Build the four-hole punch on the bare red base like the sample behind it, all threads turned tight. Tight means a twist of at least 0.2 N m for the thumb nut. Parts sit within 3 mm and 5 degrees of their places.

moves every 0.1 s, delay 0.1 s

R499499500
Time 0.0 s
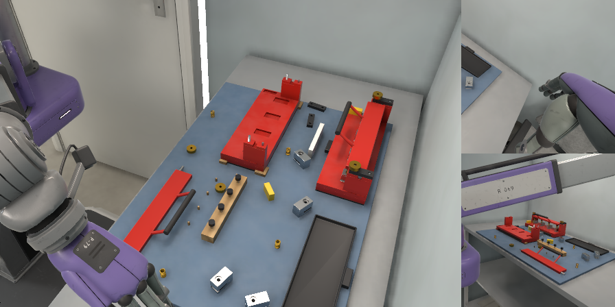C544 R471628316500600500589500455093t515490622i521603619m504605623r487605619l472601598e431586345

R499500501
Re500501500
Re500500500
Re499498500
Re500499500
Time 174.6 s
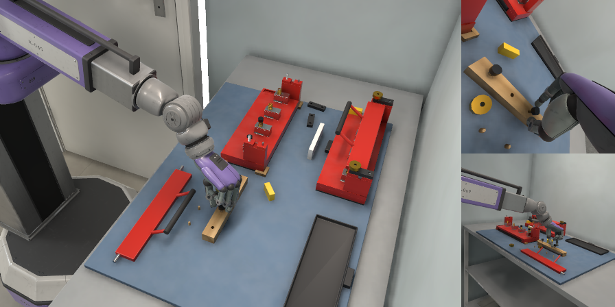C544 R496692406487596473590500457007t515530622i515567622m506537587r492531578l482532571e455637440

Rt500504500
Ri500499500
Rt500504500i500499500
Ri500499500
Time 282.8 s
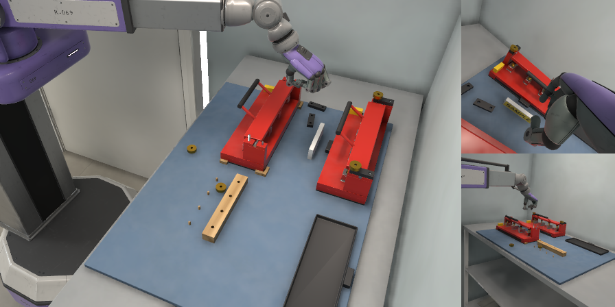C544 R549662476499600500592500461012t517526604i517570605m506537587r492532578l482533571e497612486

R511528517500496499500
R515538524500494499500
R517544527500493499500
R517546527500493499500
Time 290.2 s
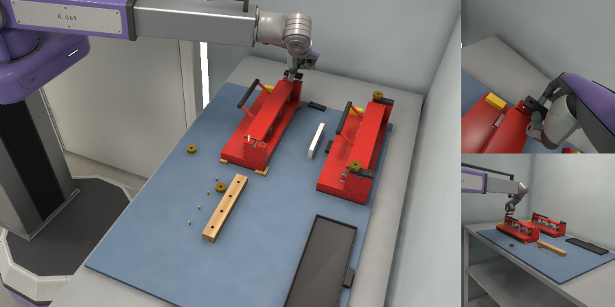C544 R548677514497600498540503591000t518533604i519561605m507533570r492529564l483531557e516624490

R498506500499500501500
R499507500
R499505500500500500500
R499502499
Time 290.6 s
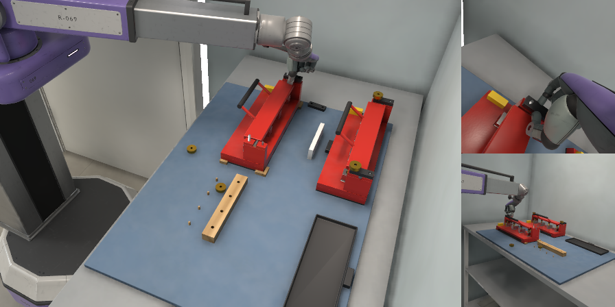C544 R548680514496600497540505592000t518533604i519561605m507533570r492529564l483531557e517626490

hold
hold
R499499500500499500500t500503498i501495497
Rt500501499i500498499
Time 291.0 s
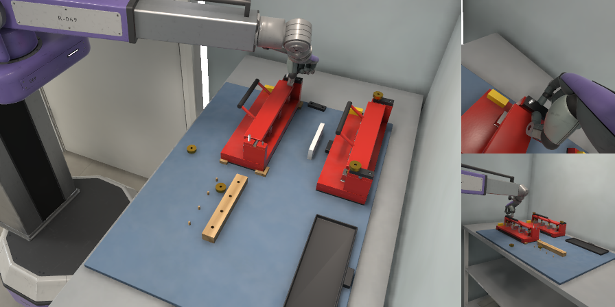C544 R548681514496600497540504592000t518533604i519561605m507533570r492529564l483531557e517627490

Rt500499500i500501500r500500499
Rr500500499
Rt500499500i500501500r499500500
R499498499t500499500i500501500r499500500
R499493499t500496500i499503501r500500499
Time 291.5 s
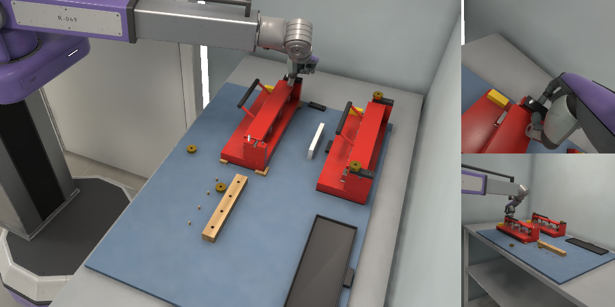C544 R548681514496600497539504592001t518532604i518563605m507533570r492529564l483531557e517627490

R498487500t499492501i499507501m500500505r500500503l500500504
R498484500t499494500m500501510r500501506l500500505
R498485500m500502511l500501510
R499491499500501500500t500500499m500503510l500500505
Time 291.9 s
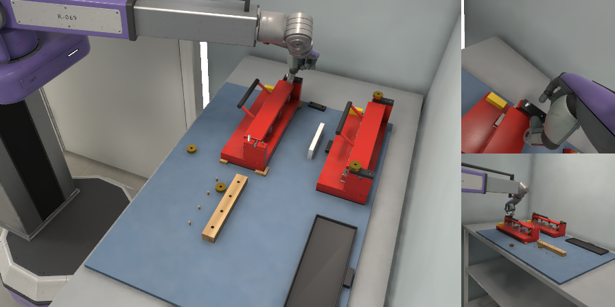C544 R548676514496600497539504592011t517525605i517570606m507533577r492529569l483531561e517624490

Rm500502507r499501503
R499498500r499501503l500501502
R499498500i500500499
Rm499501501r500501503l500501502
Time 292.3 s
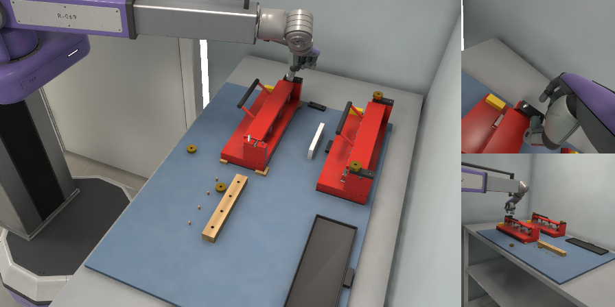C544 R548675514496600497540504592013t517525604i517571606m507535586r491531574l482531565e517622490

R502497499500500499500i500499500r500501503l500501502
R508494498500501497500m500501501l500501502
R518494496499503495500r500500502l500500504
R527498494498505493500
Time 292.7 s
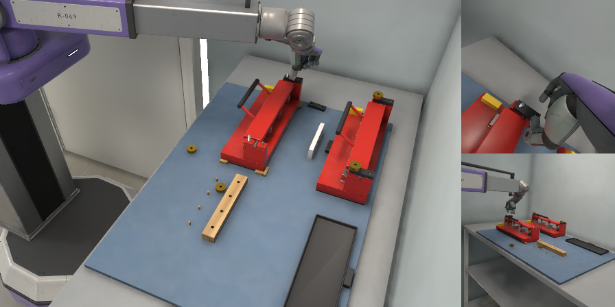C544 R550674514498600497541503591013t517525604i517570606m506536586r491532577l482533568e518622490

R531511493498505491500l500500501
R529529494498505491500l500500501
R524541495498504493500
R520545496498504494500
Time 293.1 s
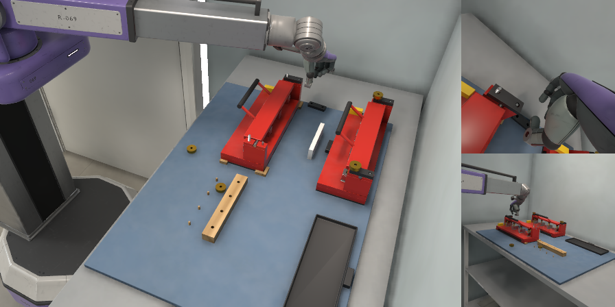C544 R563681511508599494548501588013t517525604i517570606m507536587r491531578l482532570e523626489

R514538496499503495500
R507525498
R502512499
hold
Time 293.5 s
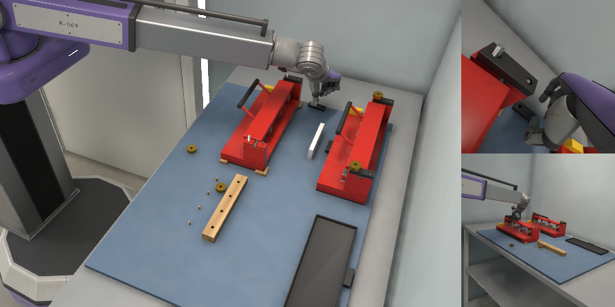C544 R569694510513599493550500586013t517525604i517570606m507536587r491531578l482532570e526640489

hold
hold
R499503500
R498507500
R498513500
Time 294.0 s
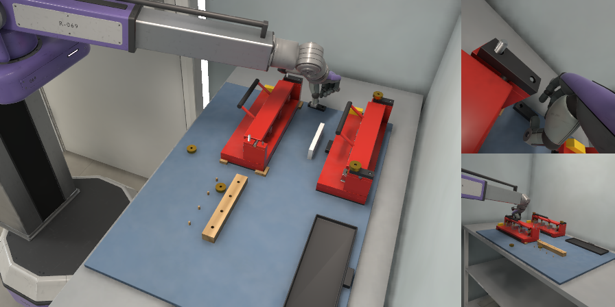C544 R569696510513599493550500586013t517525604i517570606m507536587r491531578l482532570e526642489

R498515500
R499513499
R499508499
R499504499
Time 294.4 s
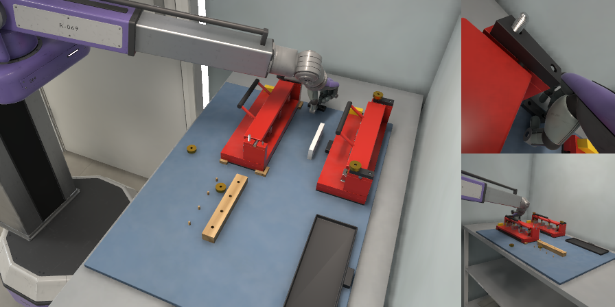C544 R568701510513599493550500586013t517525604i517570606m507536587r491531578l482532570e526647489

R499500500
hold
hold
R499499500500499500500t500504500i500496499
Rt500505500i500495499
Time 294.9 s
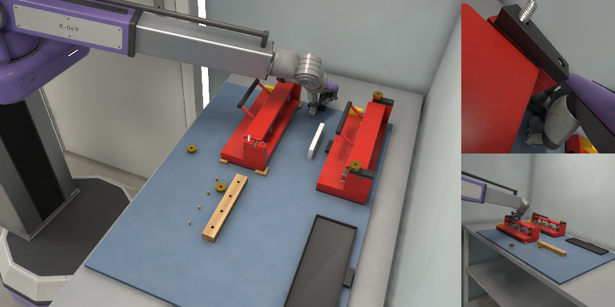C544 R569703510513599493550500586013t517525604i517570606m507536587r491531578l482532570e526648489

Ri501495499
R498498499t500503500i501495499
Ri501495499
Rt500502500i499500500
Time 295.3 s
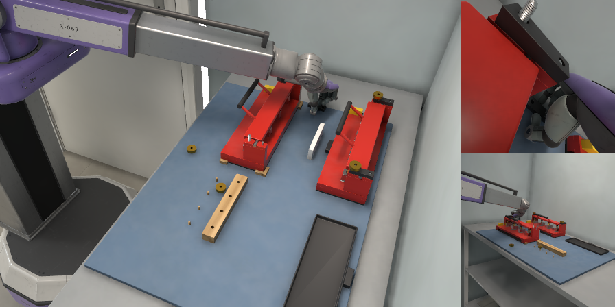C544 R568703510513599493550500587005t517530604i518565605m507536587r491531578l482532570e527648489

Rt500503500i500500499
Rt500503500
Rt500503500
Rt500503500
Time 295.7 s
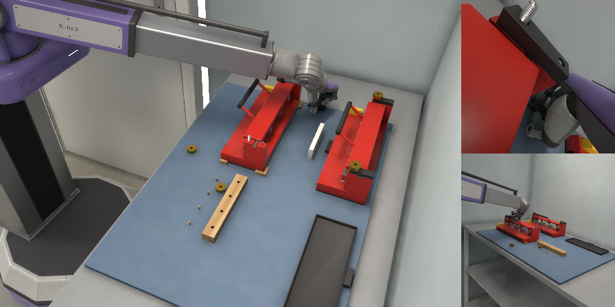C544 R568703510513599493550500587002t517533604i518566605m507537587r491531578l482532570e526648489

hold
Rt500499499
Rt501501498i501496499m500499497r500499497l501500498
Rt501503497i501494497m500498496r500499496l502499496
Ri501494498m500498496r500499496
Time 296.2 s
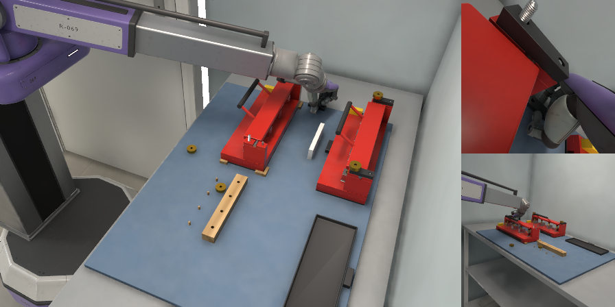C544 R568703510513599493550500587001t518534603i518565605m507536585r491531577l482532569e526648489

R499496499t500504499i501494498m500498496r500499496l502500496
R498491499m500498496r500499496l502500496
R496480497500504499500m500499496r500499496l501499496
R493467493500510500500t500505498i500495498m500499496r500499496l501499496
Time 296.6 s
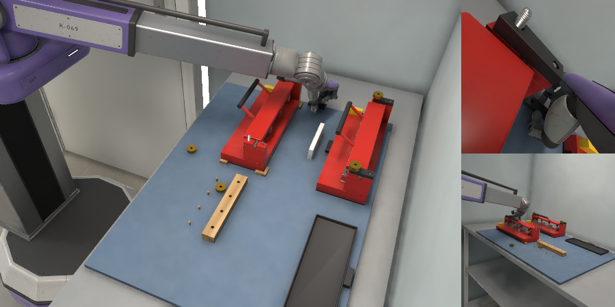C544 R568701510513599493550500587000t518534604i519563604m507534580r492530573l484531563e526647489

R489455489500515500500m500499496r500499496l500499496
R487448486500519500500m500499496r500499496
R486448485500522500500i501495498m500499496r500499496l500500498
R485452483500524500500t501505497m500499496r500500496
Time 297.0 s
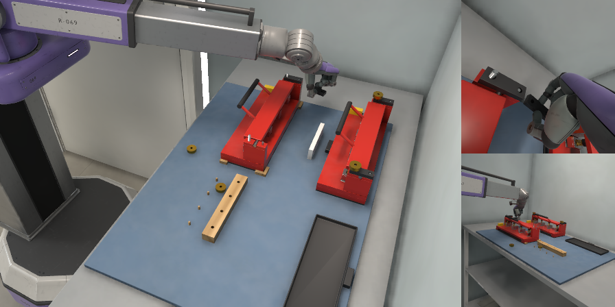C544 R564683505511599490568500573000t517535604i518563604m507532575r492529568l483530559e519633489

R484463482499526500500
R482477480499529500500m500500497r500500497l500501499
R480489478500532500500
R479496476500533500500
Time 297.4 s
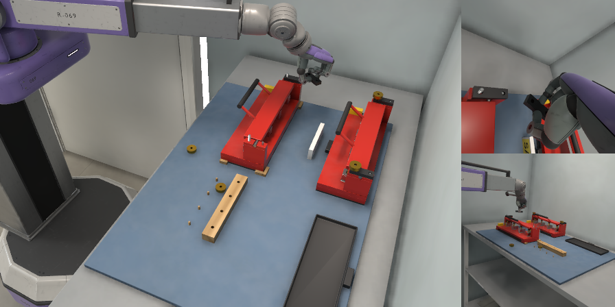C544 R558670497506599486591500542000t518534604i518563604m507532571r492528566l483531557e507619490

R479499476499534500500m500501499r500501497
R480500476499535500500
R479500476499535501500
R479500475500535501500
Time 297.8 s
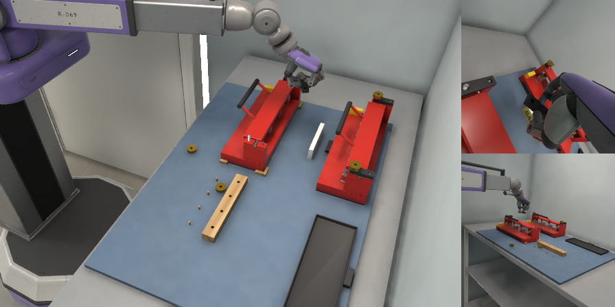C544 R549670488499599486600500495000t518534604i518563604m507533570r492529564l483531556e497619493

R479500475500534501500
R479501475499534501500
R479501475499534501500
R479500475499535501500
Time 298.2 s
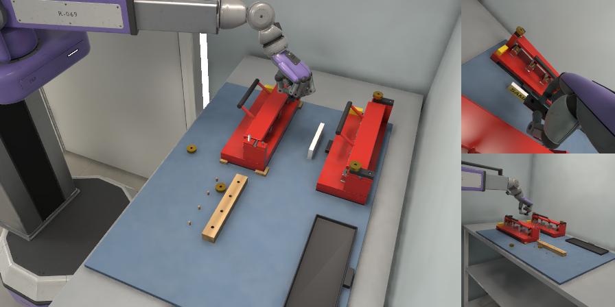C544 R541670478492599488586501449000t518534604i518563604m507533570r492529564l483531556e494618495

R479500475500535501500
R479500475500534501500
R479501474500534501500
R479501474500535502500
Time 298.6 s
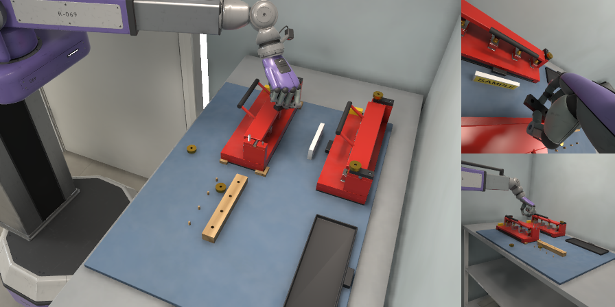C544 R533670468488599494552501415000t518534604i518563604m507533570r492529564l483531556e495618494

R479500475500535502500
R479500475500534502500
R478500475500534501500
R478501474501535501500
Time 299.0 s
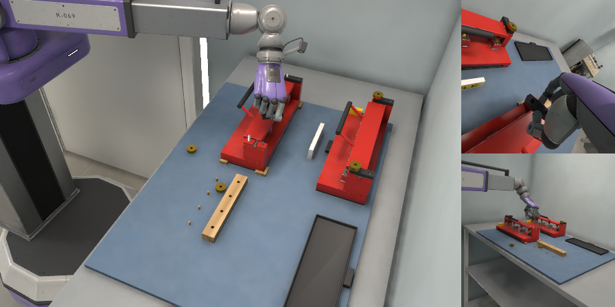C544 R525670458486599501507502400000t518534604i518563604m507533570r492529564l483531556e500618488

R479503476501533501500
R482506479501528502500
R486508485501521502500
R492509491500512501500
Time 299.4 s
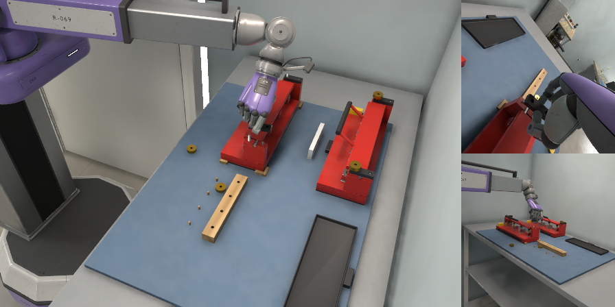C544 R517672449487599507465502407000t518534604i518563604m507533570r492529564l483531556e505619477

R496506496500505501500
R498502498
hold
R498499500500500500500
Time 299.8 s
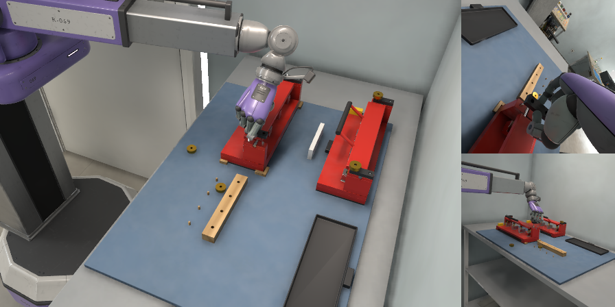C544 R516674447487599508458502409000t518534604i518563604m507533570r492529564l483531556e506622474

hold
R499499500
R499501499499500499500
R499504499
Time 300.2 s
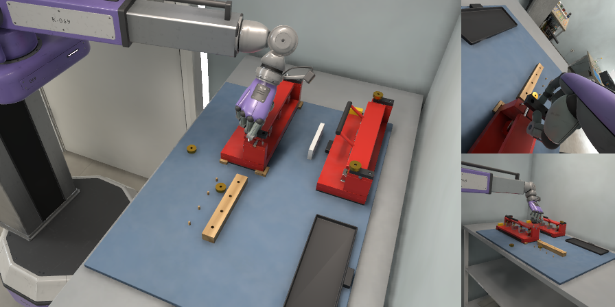C544 R516674447487599508458502409000t518534604i518563604m507533570r492529564l483531556e506622474

R498506499499500499500
R498507499
R498504499500500499500
R499501500
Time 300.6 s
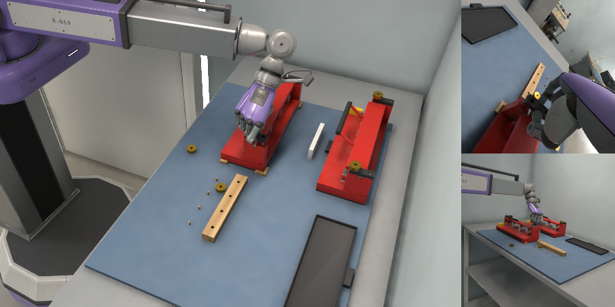C544 R516677447488599507458501409000t518534604i518563604m507533570r492529564l483531556e505624474

hold
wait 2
R499500499
R499501499
R499504498499500500500
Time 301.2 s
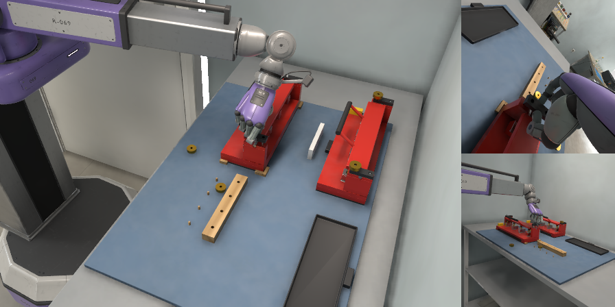C544 R516677447489599507458502409000t518534604i518563604m507533570r492529564l483531556e505625474

R499507499
R499507499
R499506500
hold
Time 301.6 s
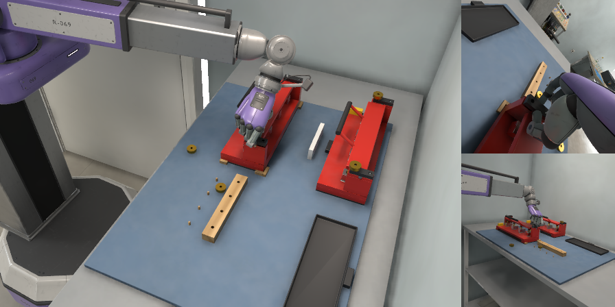C544 R516680447489599506458501409000t517534604i518563604m507533570r492529564l483531556e505627474

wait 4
R498500499
hold
hold
hold
Rt500502500i500497499r500500499
R499500500500499500500t500500501i500501500r500501500l499500500
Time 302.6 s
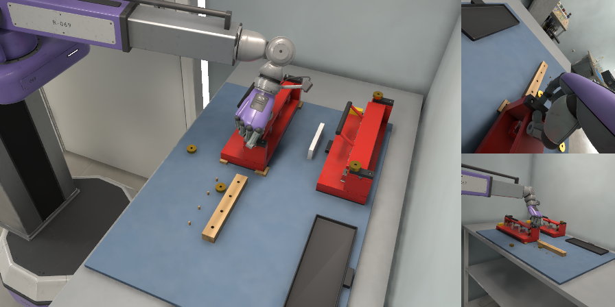C544 R516681447489599506458501409000t518534603i518563604m507533570r492529564l483531556e505628474

R499500500500500500500t500499500r499500500l499500500
Rr499500500l501500500
Rt500498500i500501500r500499500l501500500
R499499499500499500500t500498501r501500500
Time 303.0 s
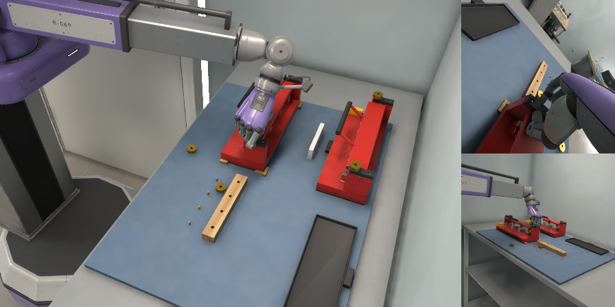C544 R516681447489599506458501409000t517534603i518565605m507533570r492529564l482531556e505628474

R499493499500500500500t500493502i499505500m500500501l500500501
R499487500t499490502i499506501m500501508r500501507l500499505
R498484500t500493501i499504501m500502509r499500506l500500509
R499485500t500497499i500501500m500502509r499501508l500500510
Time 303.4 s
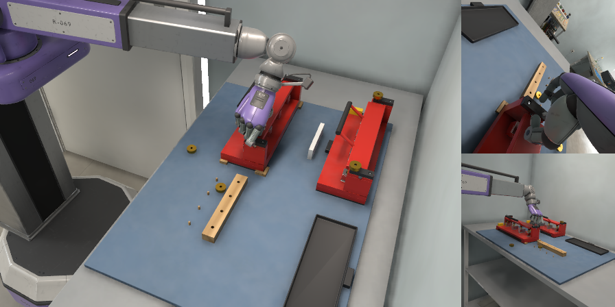C544 R516679447488599506458501409008t517527605i517569605m507533572r493529566l482531558e505626474

R499489499t500500499m499502508r499502508l500501507
Rm500501503l500502504
Rm500501503l500502504
Rm500501503r500500502
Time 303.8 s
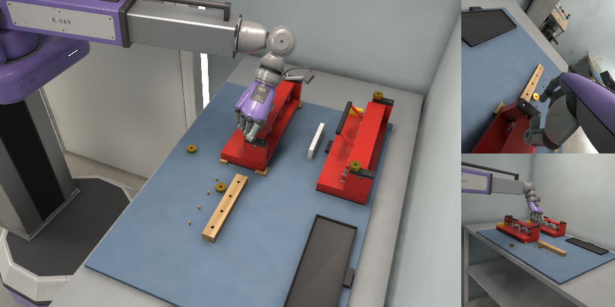C544 R516675447488599506458501409013t517525604i517570605m507535583r491531577l482532568e505623474

hold
Rt500500501i499501502
Rt501495506i498508509
Rt502484514i498521514
Rt499473516i498526511m500500501
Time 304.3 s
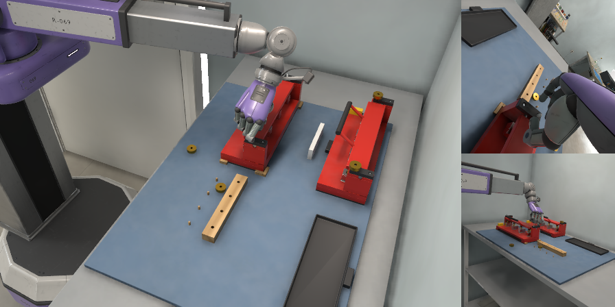C544 R516675447488599506458501409019t518522608i516575611m506536585r491531578l482532570e505623474

Rt499472511i500521505l500500501
Rt497481504
Ri501506499
hold
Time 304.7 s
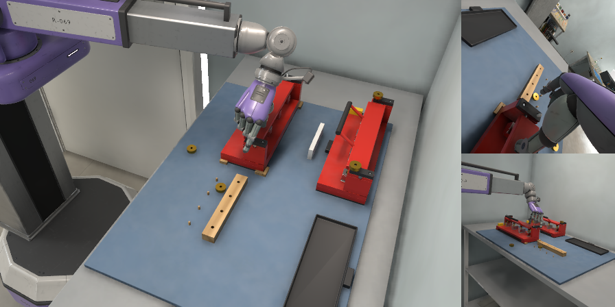C544 R516675447488599506458501409061t516492622i515601619m506536586r491531578l482532570e505623474

hold
R497496500t500505500i500496501
R494492501t500508500i500493502
R485489505500499499500t500511500i500491502
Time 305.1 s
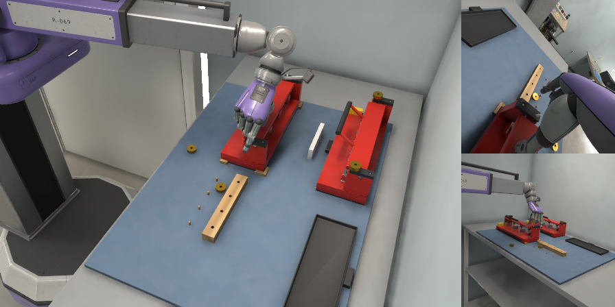C544 R516674447488599506458501409062t515492622i516602619m506536586r492531578l482532570e505622474

R474489510499499497500t499511500
R461492515498498496500t499511500i499494501
R452498518498497496500t500511500
R450507519498497497500t500509500i499495501
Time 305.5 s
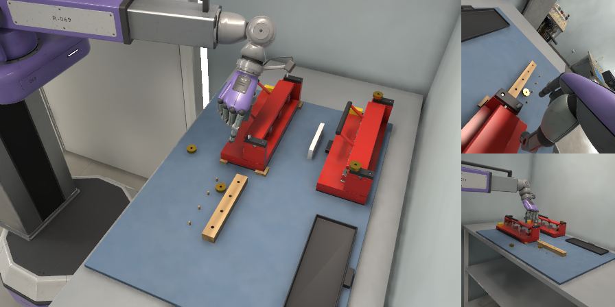C544 R504671451492600504460501409042t515507622i515592621m506536586r492531578l482532570e494619479

R452517518498498497500t500507500i500493501
R456526516499498497500i500491501
R459532515499497497500t500503500i500490501
R464533513499498497500t500503500i500490501
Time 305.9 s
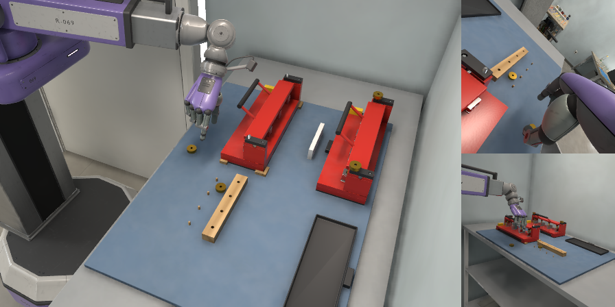C544 R485679459497600502463500407029t515515622i515583623m506536586r492531578l482532570e471625487

R470530511499499498500t500504500
R480522507500499499500t500505500i500498500
R489513503t500499500
R496505501t500499500i500498500
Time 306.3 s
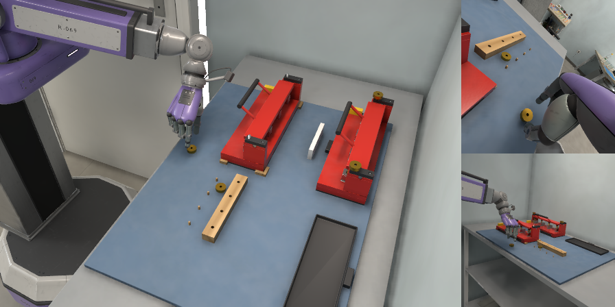C544 R475690462500600500465500406021t515519622i515575623m506536586r492531578l482532570e457635492

R498501500500500500500t500501500
Rt500503500
hold
hold
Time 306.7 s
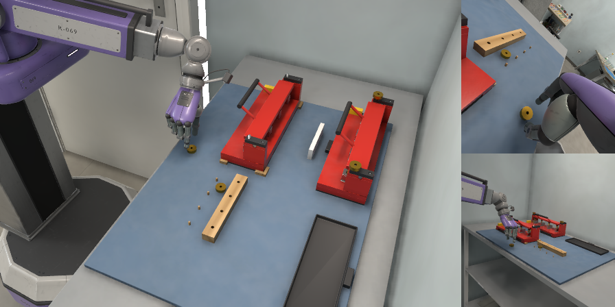C544 R475691463500600500465500406019t515521622i515574623m506536586r492531578l482532570e456636492

hold
R500500499500499500500
hold
hold
R499499500
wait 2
R499503498
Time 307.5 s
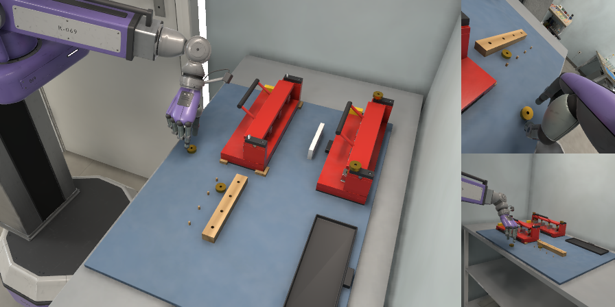C544 R475691463500600500466500406018t515521622i515574623m506536586r492531578l482532570e456636492

R499507498
R499512498500501500500
R499515498
R499513498
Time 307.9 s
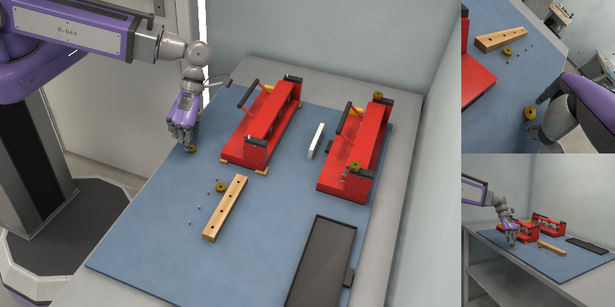C544 R475695462500600500466500406018t515521622i515574623m506536586r492531578l482532570e456638492

R499509499
R500504499
hold
hold
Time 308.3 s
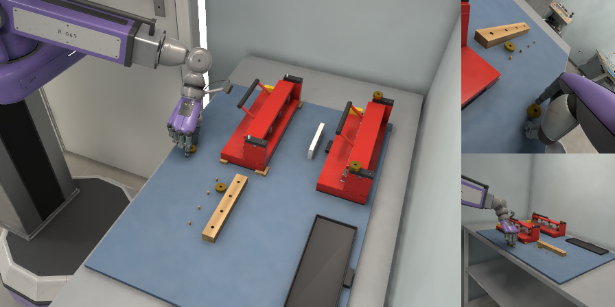C544 R475699462500600500465500406018t515521622i515574623m506536586r492531578l482532570e457642491

R499499500
hold
Rt500503500i500491499
Rt500505500i500489499
Ri500492499
Rt500505500i500502500
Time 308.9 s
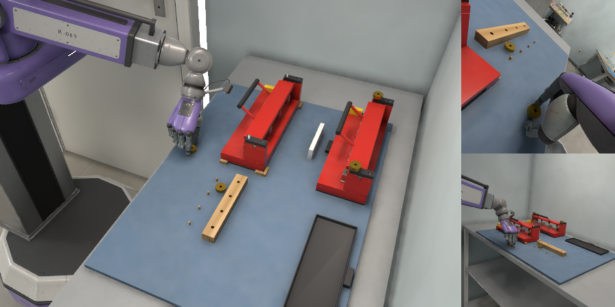C544 R475699462500600500465500406013t515523622i515567623m506536586r492531578l482532570e457642491

Rt500502500
Rt501504498i501495499r500500499l501500500
Rt501509497i502488498m500499496r500499496l501499497
Rt501511497i502486497m500498496l502499496
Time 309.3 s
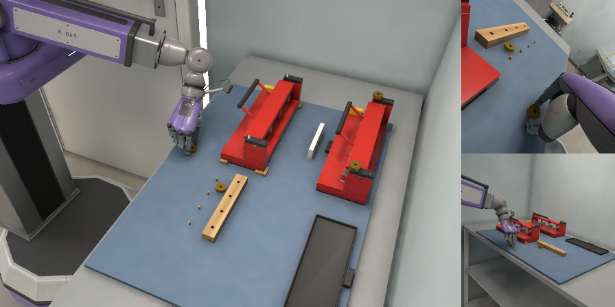C544 R475698462500600500465500406009t515527622i515567623m506536586r492531578l482532570e457642491

Rt501511497i501489498m500498496r500499496
Rm500498496r500499496l502500496
Rt501511497i501489498m500498496r500499496l501499496
Rt501512497m500499496r500499496l501499496
